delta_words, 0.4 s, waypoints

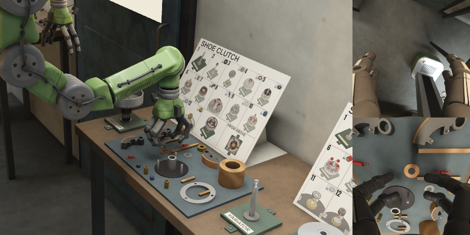R 14 718 1324, 3 100 -5, 81 1 59, 51, tips 19 -38 139, 18 29 131, -18 30 131, -18 -30 131. L -402 594 1815, 0 100 0, 82 0 -58, 126, tips 18 74 147, 18 -74 147, -18 -74 147, -18 74 147. Base. Camera 762, 2 43 90, 100 -5 0

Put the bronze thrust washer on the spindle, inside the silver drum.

R right 3 down 5 near 4 tipright 1 close 4t500503496i500499500m500498499r500502499 L left 1 away 1 tipaway 0 B500499500
